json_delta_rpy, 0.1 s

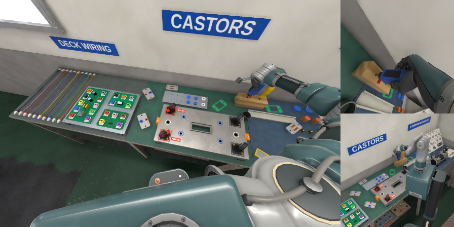R 529 -630 178, -19 -46 -87, 93 -37 -1, 35, tips 17 22 124, 21 73 125, 4 72 125, -12 71 122, -28 88 110. Base. Head -10 60. Camera 126 -12 719, 49 -9 -87, -17 -98 0

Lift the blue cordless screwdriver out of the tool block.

{"arm": {"position": {"x": 0.1, "y": -0.1, "z": 1.8}, "grip": 0.22}}
